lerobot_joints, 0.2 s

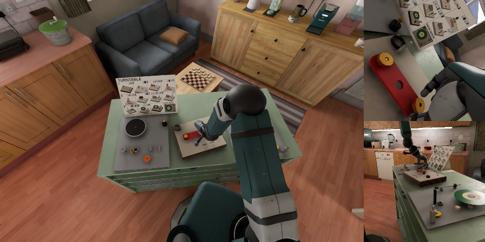R joints -42 57 114 -31 -19, 445 350 92, 18 -9 -98, 55 84 2, 22, tips 16 21 124, 15 72 125, 6 43 74. Torso joints 845. Base. Head 32 58. Camera -2 210 943, 45 28 -85, 53 -85 0
{"j1.pos": -41.9, "j2.pos": 57.2, "j3.pos": 113.5, "j4.pos": -30.6, "j5.pos": -18.7, "grip.pos": 23, "thumb_x.pos": 15.6, "thumb_y.pos": 21.1, "thumb_z.pos": 124.4, "index_x.pos": 15.4, "index_y.pos": 72.4, "index_z.pos": 125.4, "middle_x.pos": 6.0, "middle_y.pos": 43.5, "middle_z.pos": 74.0, "t1.pos": 845.2, "forward.pos": 0.0, "left.pos": 0.0, "turn_left.pos": 0.0, "pan.pos": 32.0, "tilt.pos": 58.0}

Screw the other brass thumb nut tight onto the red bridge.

{"j1.pos": -41.2, "j2.pos": 57.0, "j3.pos": 113.4, "j4.pos": -29.4, "j5.pos": -12.3, "grip.pos": 22, "thumb_x.pos": 15.7, "thumb_y.pos": 21.2, "thumb_z.pos": 124.4, "index_x.pos": 15.3, "index_y.pos": 72.9, "index_z.pos": 125.3, "middle_x.pos": 6.0, "middle_y.pos": 43.9, "middle_z.pos": 74.0, "t1.pos": 845.2, "forward.pos": 0.0, "left.pos": 0.0, "turn_left.pos": 0.0, "pan.pos": 32.2, "tilt.pos": 58.0}
